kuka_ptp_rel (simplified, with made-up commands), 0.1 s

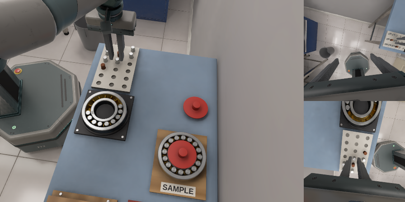R joints 103 59 -115 115 -90 74 -15, 534 -349 47, 0 0 -100, -93 36 0, 22. L joints 109 15 -90 103 -71 91 -92, 519 -14 252, 0 0 -100, 0 -100 0, 128. Torso joints 692. Camera 511 -854 620, 15 48 -87, 97 -23 4

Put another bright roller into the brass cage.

R: PTP_REL {A1 -0.15, A2 -0.04, A3 -0.03, A4 -0.03, A5 -0.12, A6 -0.11, A7 0.04}
